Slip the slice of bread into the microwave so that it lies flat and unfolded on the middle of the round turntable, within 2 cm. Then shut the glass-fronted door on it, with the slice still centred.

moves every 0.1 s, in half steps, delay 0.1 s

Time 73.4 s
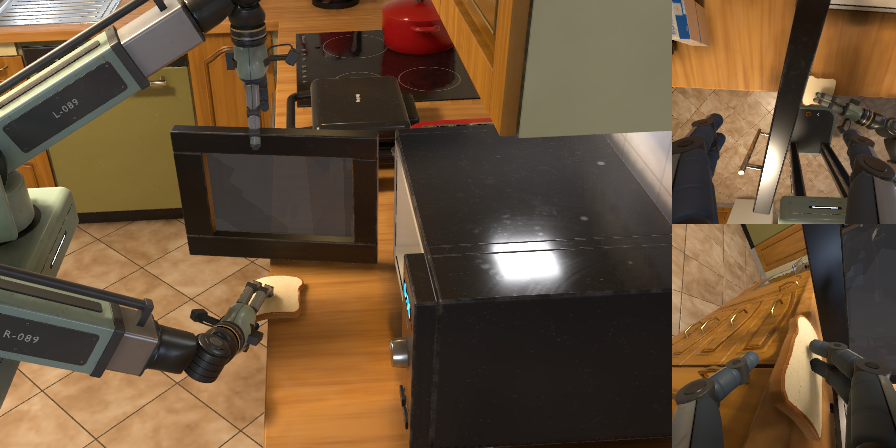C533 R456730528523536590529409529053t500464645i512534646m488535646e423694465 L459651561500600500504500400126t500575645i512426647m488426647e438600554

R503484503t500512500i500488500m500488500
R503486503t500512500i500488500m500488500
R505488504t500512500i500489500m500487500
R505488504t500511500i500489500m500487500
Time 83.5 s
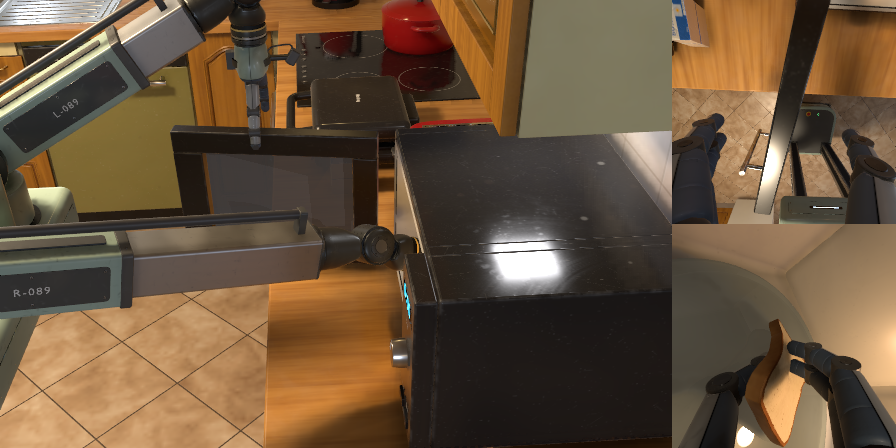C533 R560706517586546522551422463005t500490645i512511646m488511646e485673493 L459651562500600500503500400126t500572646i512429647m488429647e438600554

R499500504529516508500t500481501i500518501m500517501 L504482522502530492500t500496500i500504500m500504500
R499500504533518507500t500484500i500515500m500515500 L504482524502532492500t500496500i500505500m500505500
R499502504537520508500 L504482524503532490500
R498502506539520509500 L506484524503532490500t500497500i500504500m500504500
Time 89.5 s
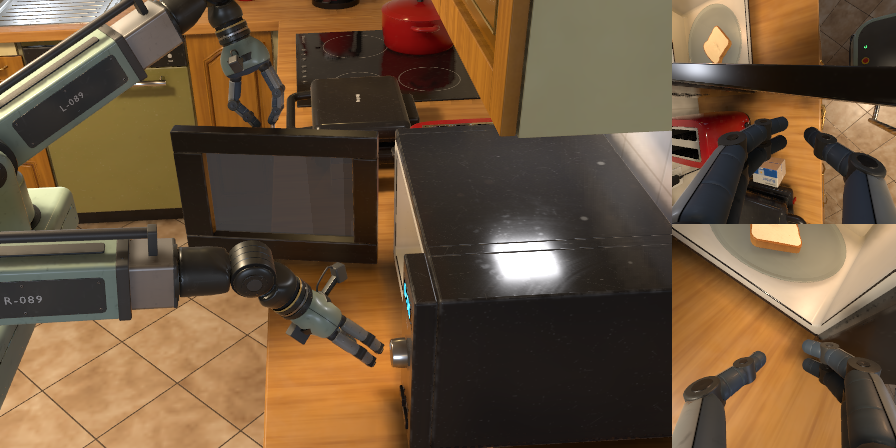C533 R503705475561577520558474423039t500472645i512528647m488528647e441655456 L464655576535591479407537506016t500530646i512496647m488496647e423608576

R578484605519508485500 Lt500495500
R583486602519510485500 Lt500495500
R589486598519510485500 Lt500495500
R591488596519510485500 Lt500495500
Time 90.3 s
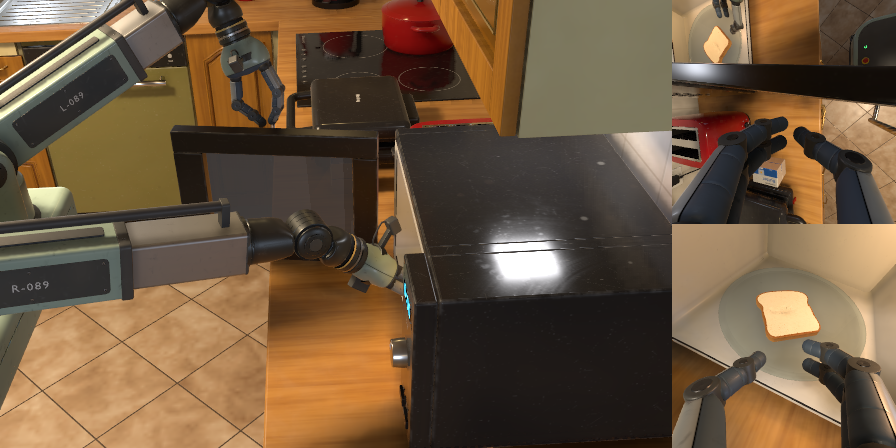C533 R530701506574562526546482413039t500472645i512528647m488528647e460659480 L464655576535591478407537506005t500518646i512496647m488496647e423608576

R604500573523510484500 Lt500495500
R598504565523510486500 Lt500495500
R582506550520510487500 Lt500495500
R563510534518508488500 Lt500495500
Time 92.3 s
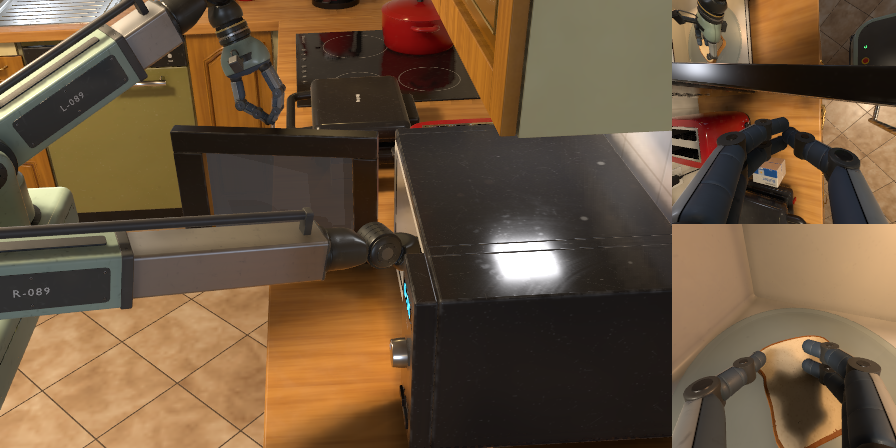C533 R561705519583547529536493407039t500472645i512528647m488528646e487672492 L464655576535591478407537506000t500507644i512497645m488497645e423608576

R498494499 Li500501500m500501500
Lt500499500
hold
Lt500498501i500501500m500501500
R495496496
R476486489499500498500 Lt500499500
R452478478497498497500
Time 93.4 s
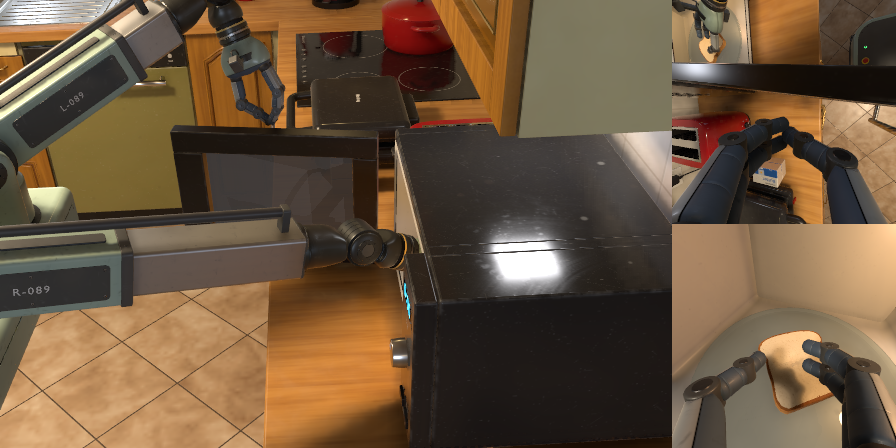C533 R551701515584546529538490408039t500472645i512528647m488528646e477668488 L464655576535591478407537506000t500506644i512497646m488497646e423608576

R372502424489494509500
R375506421488494513500
R378508416489494518500
R381508413488494520500
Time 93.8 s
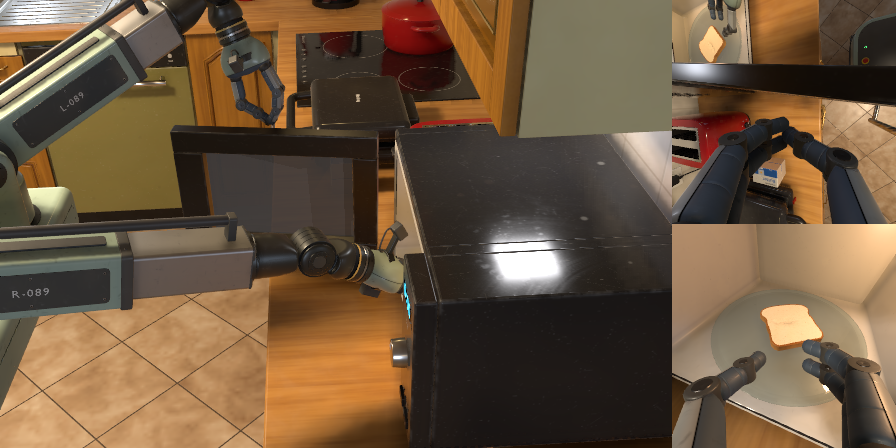C533 R532701504581551529540486410039t500472645i512528647m488528646e459665478 L464655576535591478407537506000t500506644i512497646m488497646e423608576

R385506405487494523500
R391502401487494525500
R397498394486492527500
R403494388486492529500
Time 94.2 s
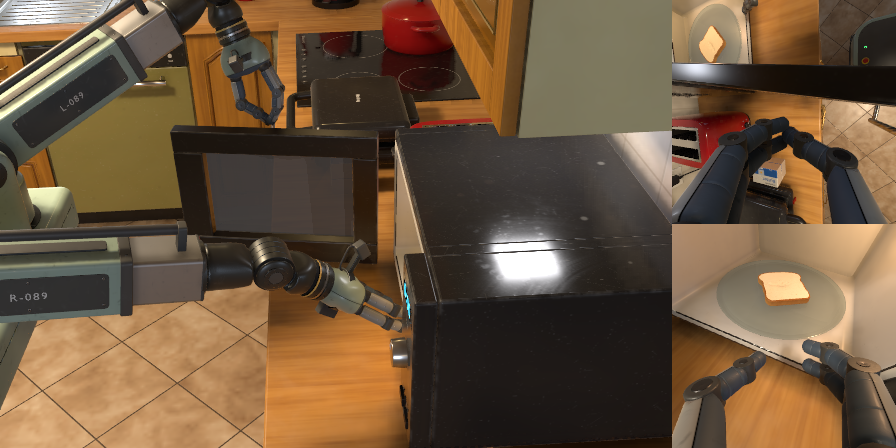C533 R514702490574561527545485412039t500472645i512528647m488528646e445660466 L464655576535591478407537506000t500506644i512497646m488497646e423608576

R411490381485492531500
R420486378484492533500
R430480372484492533500
R441476369484492533500
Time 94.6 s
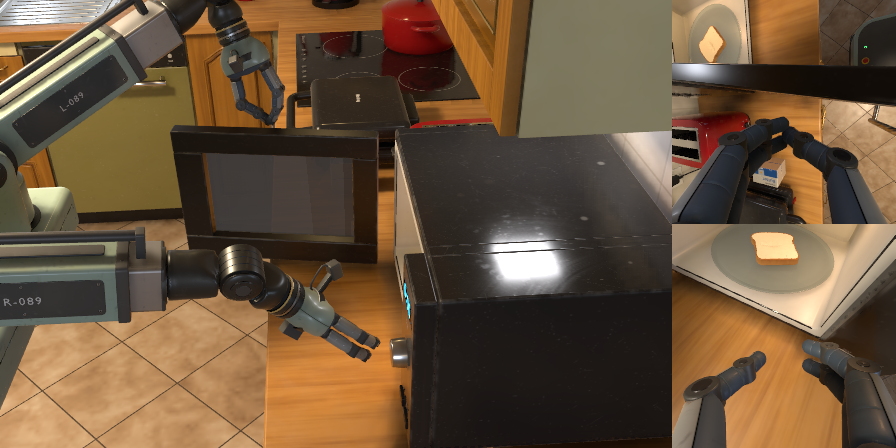C533 R499702472563574525551486415039t500472645i512528647m488528646e437653453 L464655576535591478407537506000t500506644i512497646m488497646e423608576

R453474371485492531500
R465474380486492527500
R476478400487494523500
R484482425491496518500
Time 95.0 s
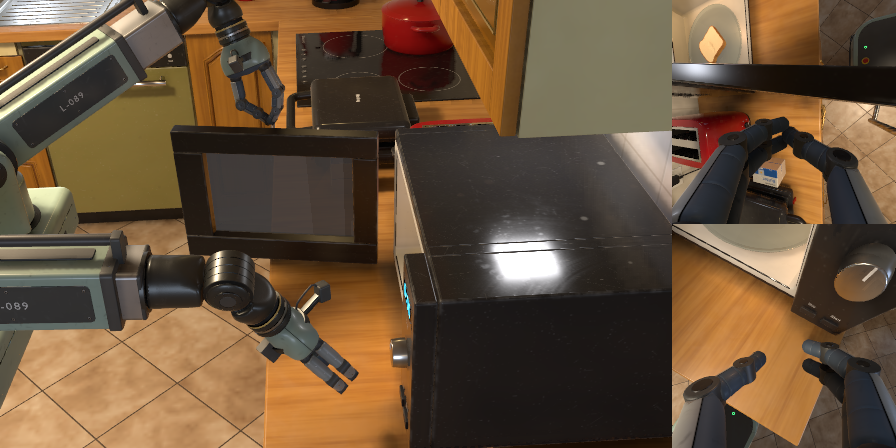C533 R491698453549585521557488418039t500472645i512528647m488528646e436646439 L464655576535591478407537506000t500506644i512497646m488497646e423608576

R492488454
R496494476
hold
hold
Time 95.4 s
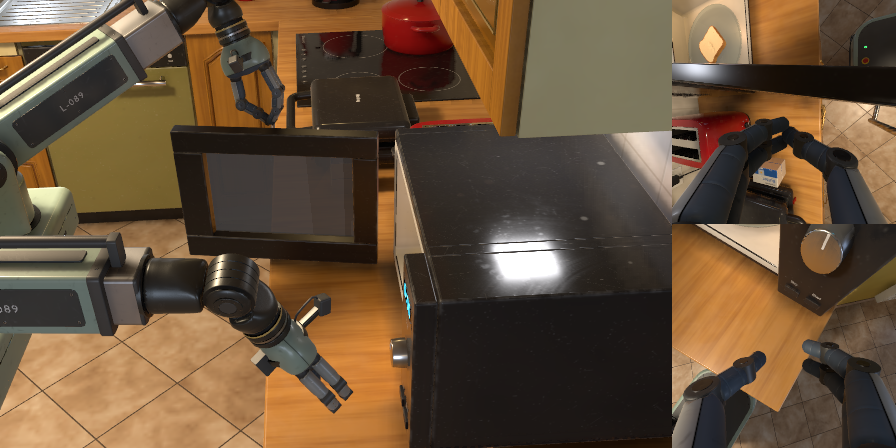C533 R488697443542589519559490420039t500472645i512528647m488528646e438642433 L464655576535591478407537506000t500506644i512497646m488497646e423608576

R501498498
hold
L501502498
L500514492
L498528485
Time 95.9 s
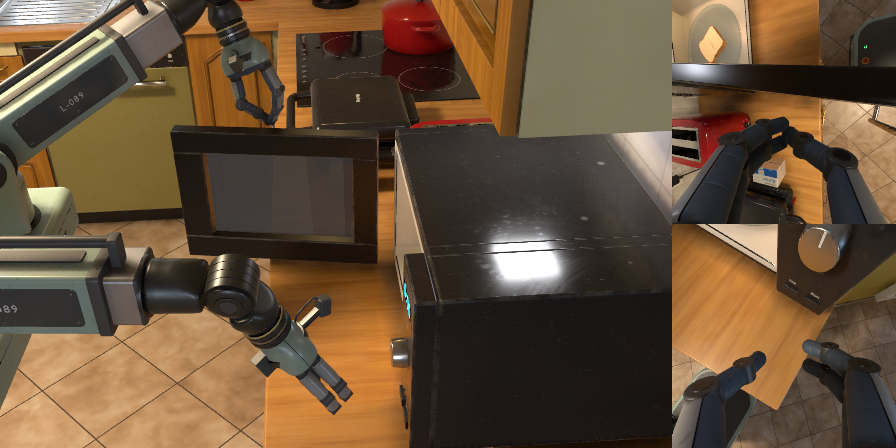C533 R488696443541589519559490420039t500472645i512528647m488528646e438642433 L464655576535591478407537506000t500506644i512497646m488497646e423608576

L497536474499500502500
L495534467501498502500
L494524463501492504500
L492512460502486507500
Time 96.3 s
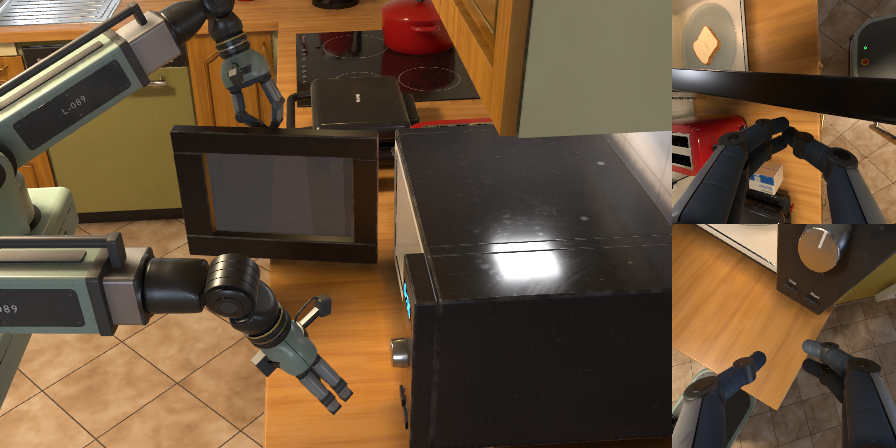C533 R488696443541589519559489420039t500472645i512528647m488528646e438642433 L463660572534592479407536505000t500506644i512497646m488497646e423612573

L492504454502480509500
L491498450501476511500
L493498438499470512500
L492498431497466512500
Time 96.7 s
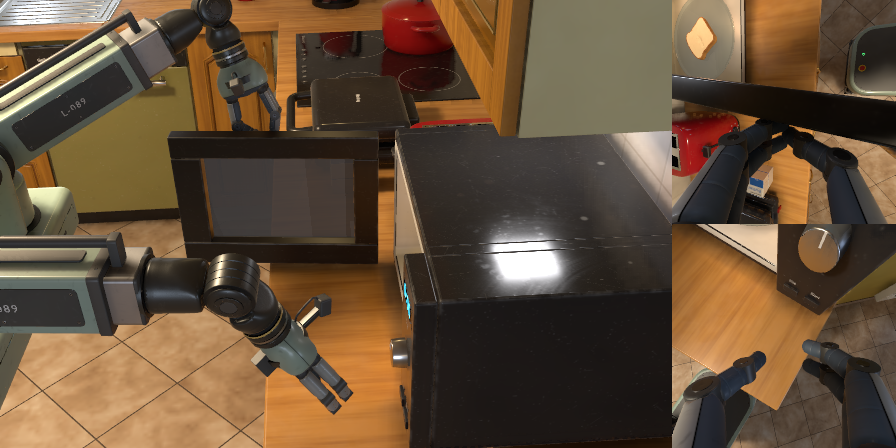C533 R488696443541589519559489420039t500472645i512528647m488528646e438642433 L462662566532593483405532496000t500506644i512497646m488497646e422613566

L494498424496460513500
L496498418494458513500
L502498413492456512500
L504500412491456510500
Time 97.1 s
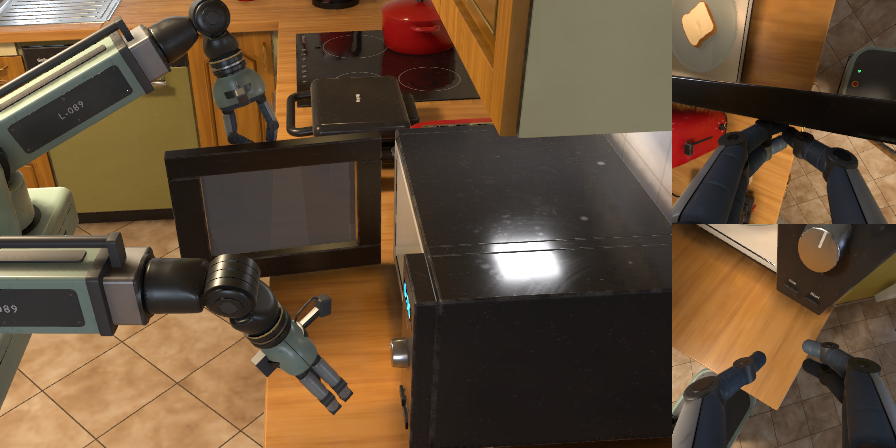C533 R488696443541589519559489420039t500472645i512528647m488528646e438642433 L461661556529595487406526479000t500506644i512497646m488497646e422613555

L509500409489454509500
L513500410488454507500
L517500409486454506500
L522500408486454504500
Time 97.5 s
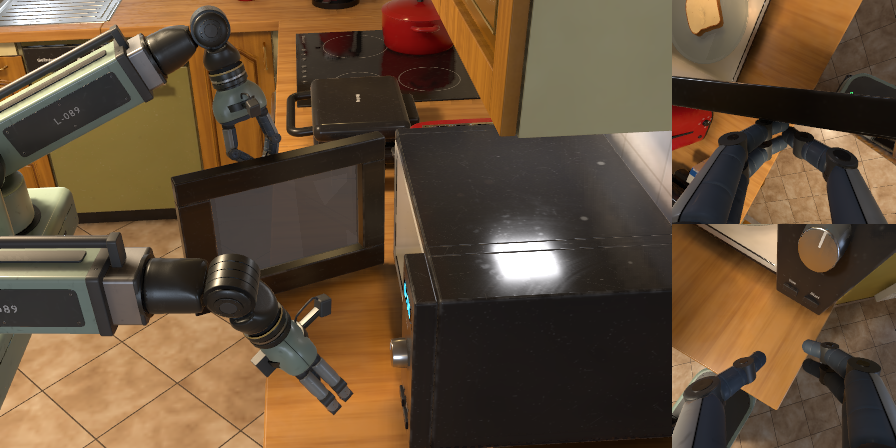C533 R488696443541589519559489420039t500472645i512528647m488528646e438642433 L462662541527596489414519453000t500506644i512497646m488497646e423612543

L526500408484454504500
L532500407485454502500
L539500407484454500500
L544500409484454498500
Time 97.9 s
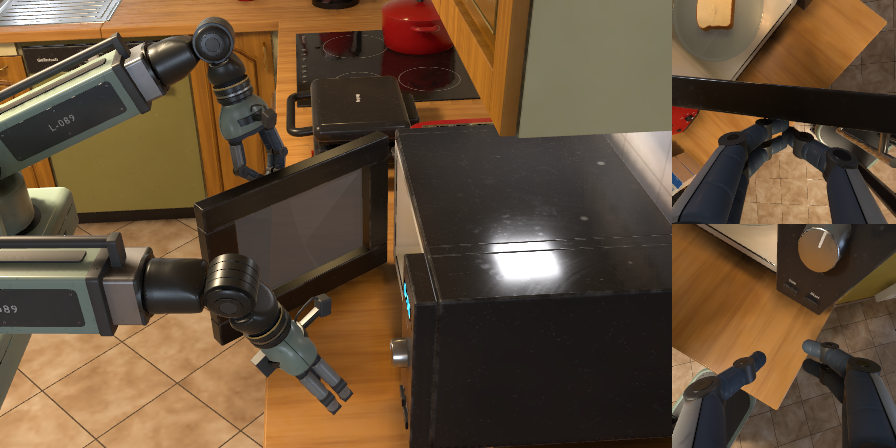C533 R488696443541589519559489420039t500472645i512528647m488528646e438642433 L466662527528595488428513432000t500506644i512497646m488497646e426613533

L550500410485454496500
L555500409485456496500
L562500412485456494500
L568500413485456494500
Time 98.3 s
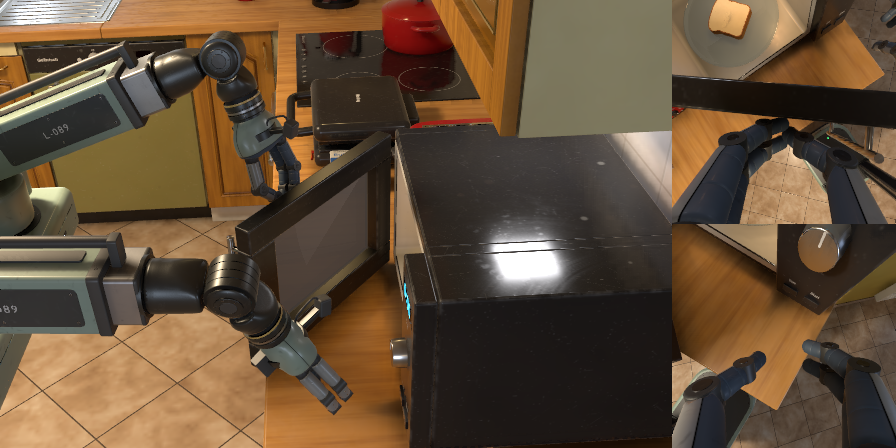C533 R488696443541589519559489420039t500472645i512528647m488528646e438642433 L474662513532594488446508416000t500506644i512497646m488497646e431613522

L575502417484456491500
L578502420484456491500
L578500429486460490500
L576500436488464492500
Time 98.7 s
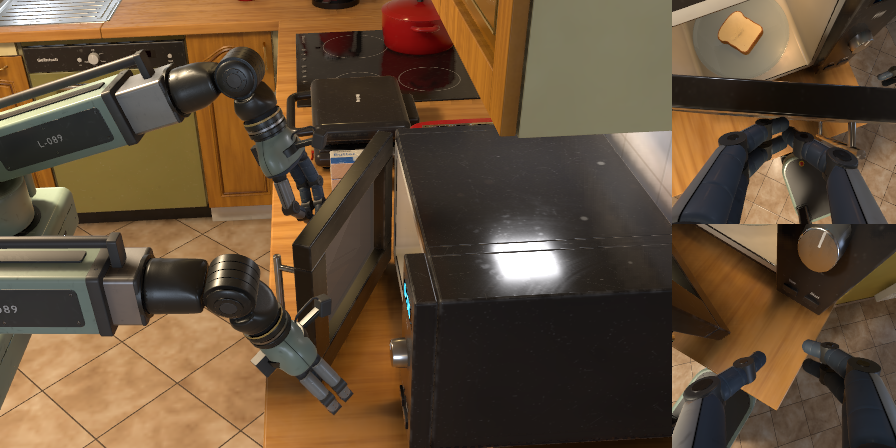C533 R488696443541589519559490420039t500472645i512528647m488528646e438642433 L484662501537592489465503406000t500506644i512497646m488497646e438614511

L571500447490468493500
L564500456491472493500
L557500466491476493500
L550500470493480494500
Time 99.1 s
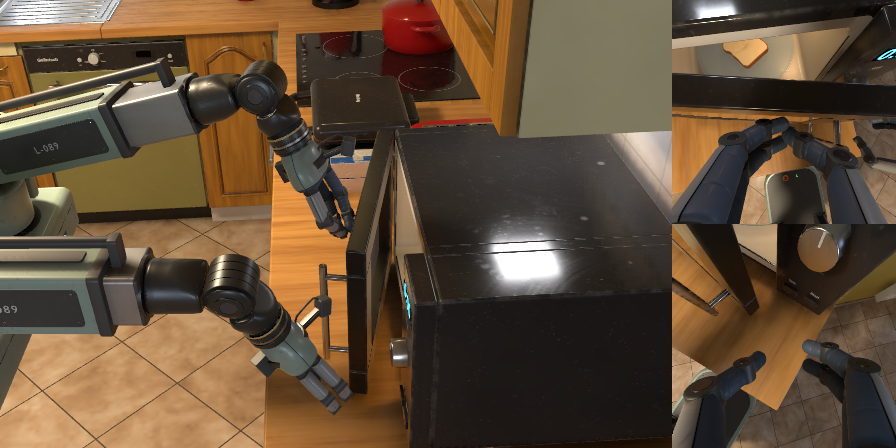C533 R488696443541589519559490420039t500472645i512528647m488528646e438642433 L496663493542590491483499402000t500506644i512497646m488497646e446614503

L544500477495484495500
L539498480495486495500
L533498484495488495500
L531498486497490497500
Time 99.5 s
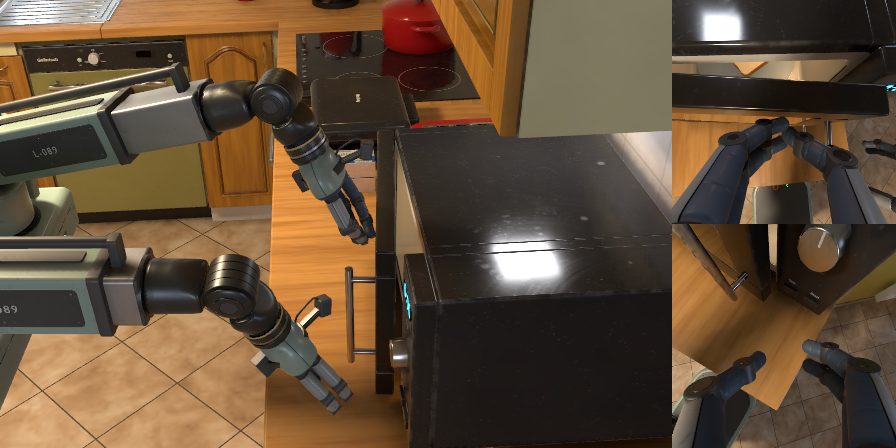C533 R489696443541589519559490420039t500472645i512528647m488528646e438642433 L504663488546588493493496400000t500506644i512497646m488497646e452615499

L526500489497490497500
L524500490499492498500
L523500492499492498500
L524500494
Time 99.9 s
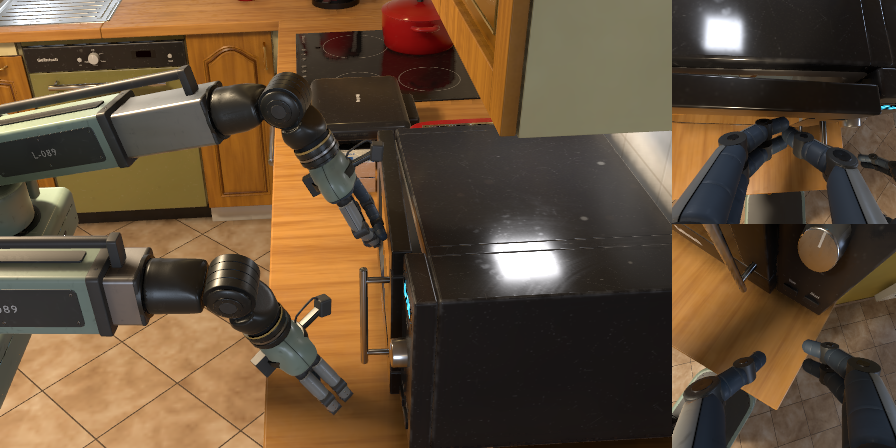C533 R488696443541589519559490420039t500472645i512528647m488528646e438642433 L507663486548588494498494400000t500506644i512497646m488497646e455615496

L526500495
L530500498
L528500497499500498500
hold
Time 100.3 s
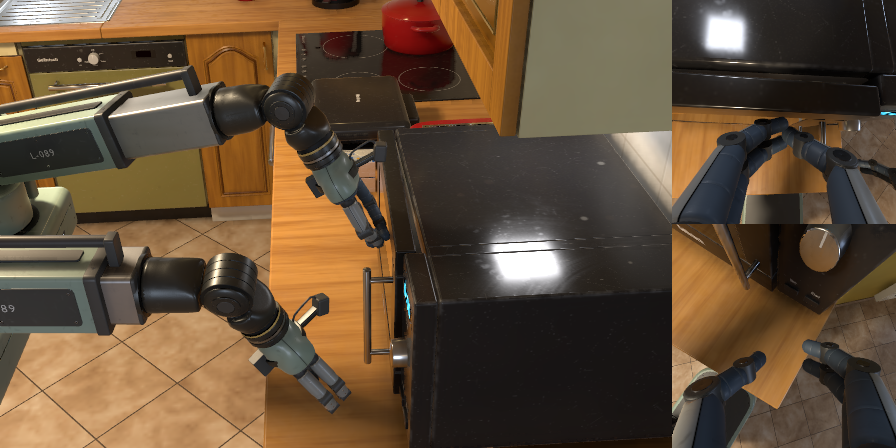C533 R488696443542589519559489420039t500472645i512528647m488528646e438642433 L508663486547588495500494400000t500506644i512496646m488497646e457615495

R504502499
hold
hold
hold
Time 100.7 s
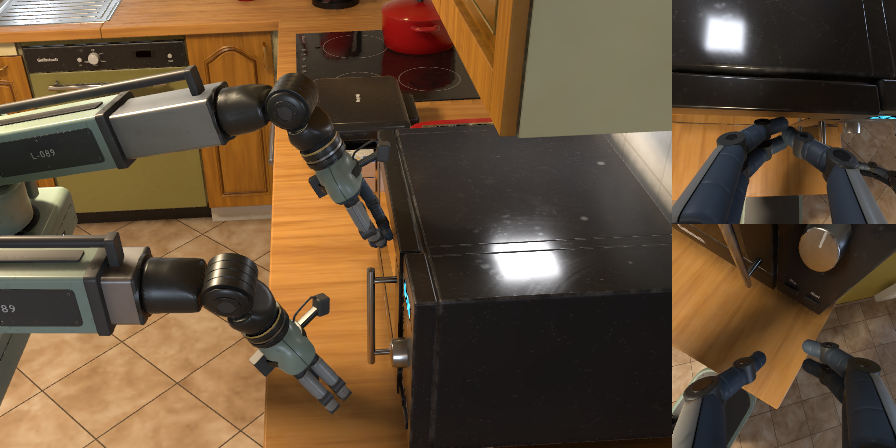C533 R488696443542589519559489420039t500472645i512528647m488528646e438642433 L509663486548588495501494400000t500506644i512496646m488497646e458615495

Rt500492500i500507499m500507500 L496496501t500501500i500501500m500499500
Rt500480500i500519499m500519500 L474490503t500518507i500483506m500482506
Rt500470500i500530499m500530500 L450478507t500544507i500455506m500450506
Rt500464500i500537500m500537500 L431466510t500560501i500440501m500438501
Rt500470500i500529500m500529500 L424454510t500552495i500448496m500451497
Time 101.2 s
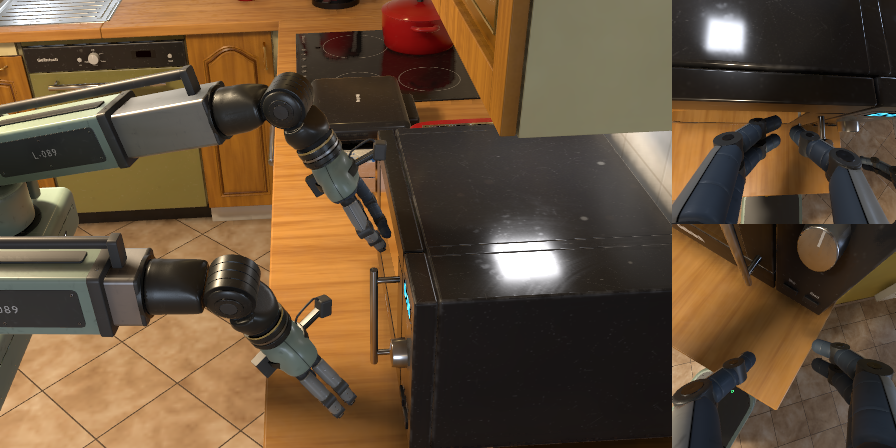C533 R489697443541589519559490420072t500455646i512544647m488544647e438642433 L508662486548587494500493400024t500523651i512481651m488480652e454615496

Rt500482500 L426444511i500465494m500468493
R500498500i500507499m500507499 L435440509t500514496
Rt500498500 L442436509
L450442507i500498499
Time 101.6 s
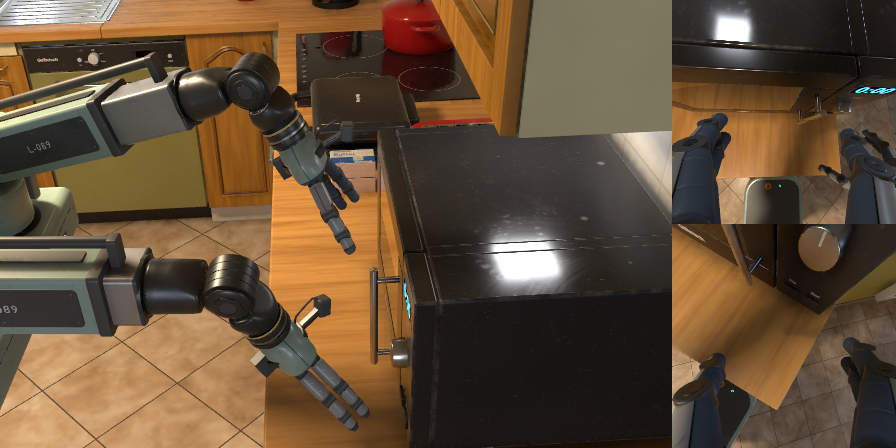C533 R488697443541589519559490420126t500425646i512573647m488573647e438642433 L496654488549587494500493400126t500574646i512428648m488429648e444609497

Ri500501500m500501500 L461450506
L476468504
hold
L496492501
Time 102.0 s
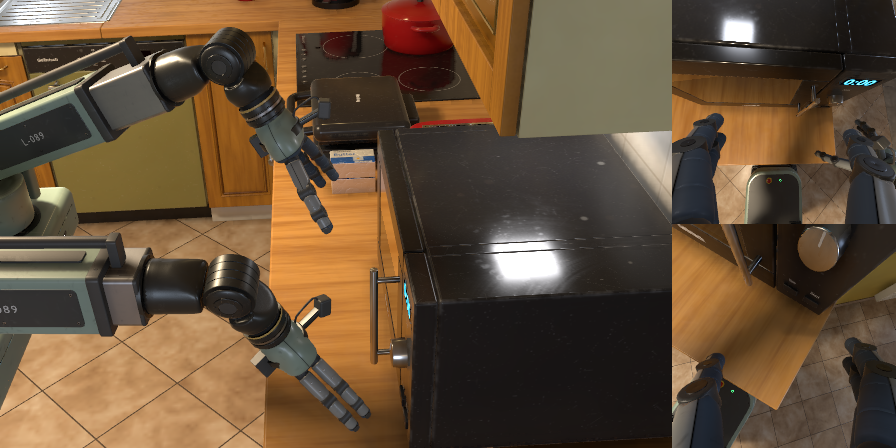C533 R488696443541589519559490420126t500424646i512574646m488574646e438642433 L489646489549587494500493400126t500575646i512426647m488426647e438603498

hold
hold
hold
hold
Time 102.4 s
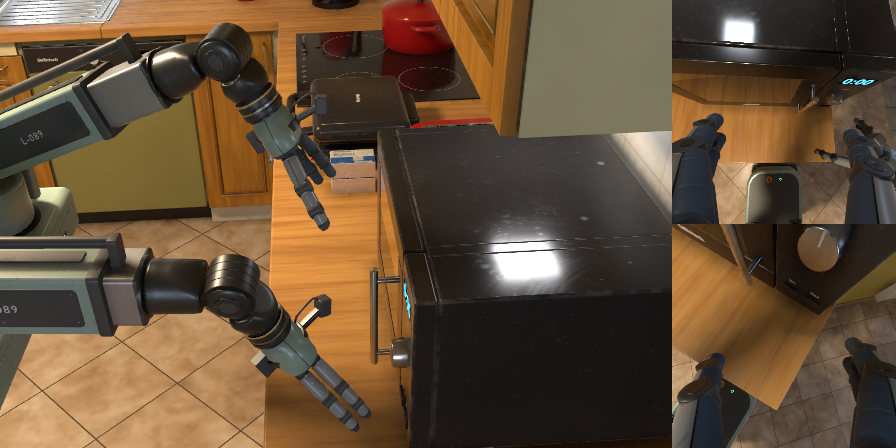C533 R488696443541589519559490420126t500424646i512574646m488574646e438642433 L489646489549587494500493400126t500575645i512426647m488426647e437602498

hold
hold
hold
hold
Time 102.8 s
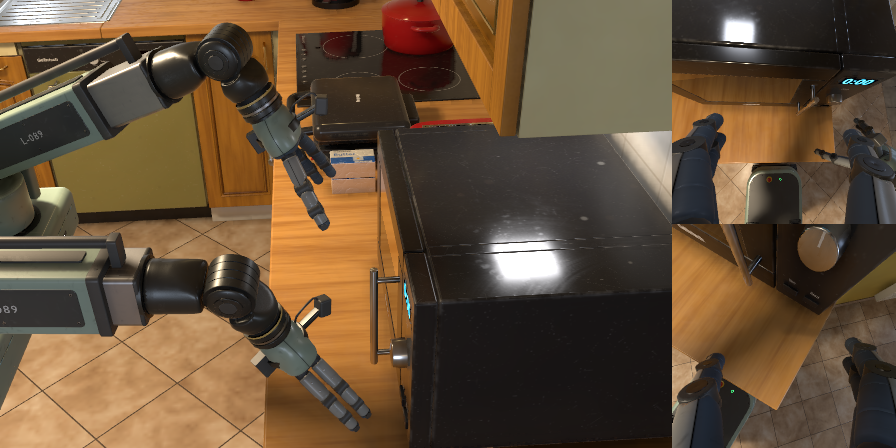C533 R488696443541589519559490420126t500424646i512574646m488574646e438642433 L489646489549587494500493400126t500575645i512426647m488426647e437602498

hold
hold
hold
hold
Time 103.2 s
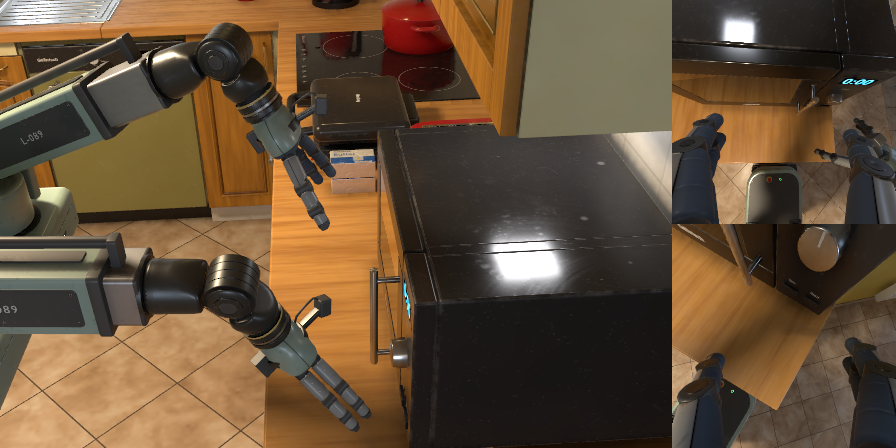C533 R488696443541589519559490420126t500424646i512574646m488574646e438642433 L489646489549587494500493400126t500575645i512426647m488426647e437602498

done
